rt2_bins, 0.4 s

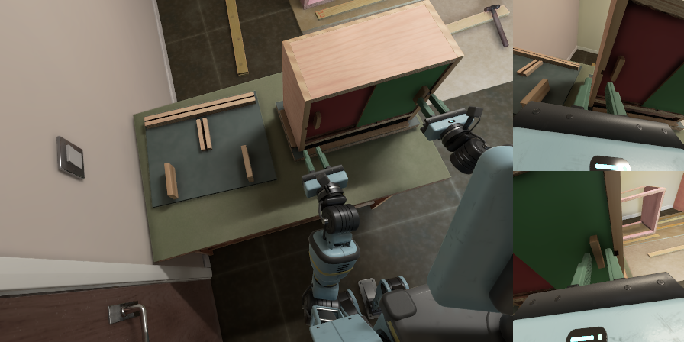R 602 -224 227, 97 0 -22, 0 -100 0, 26. L 540 146 230, 97 0 -22, 0 -100 1, 26. Base. Camera 253 311 1024, 34 0 -94, -26 -96 -9

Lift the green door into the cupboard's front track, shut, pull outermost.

0 81 118 130 128 128 128 195 128 128 128 128 128 128 195 128 128 128
